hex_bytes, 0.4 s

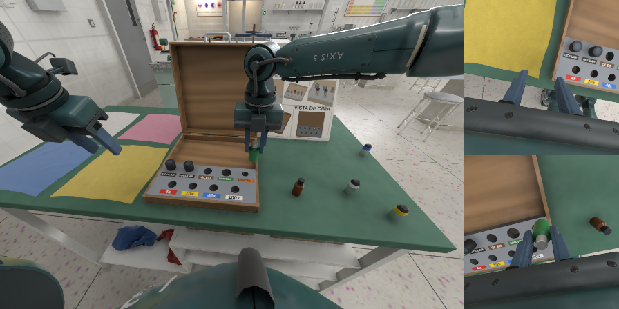R 62 264 343, 1 100 0, 99 -1 -12, 28. L -282 207 269, 2 96 29, 99 1 -10, 45. Base. Head 6 40. Camera 1181, 0 64 77, 100 0 0

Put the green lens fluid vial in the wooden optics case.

7245118E27F47FD797C7780080080080080080096E800800800800800
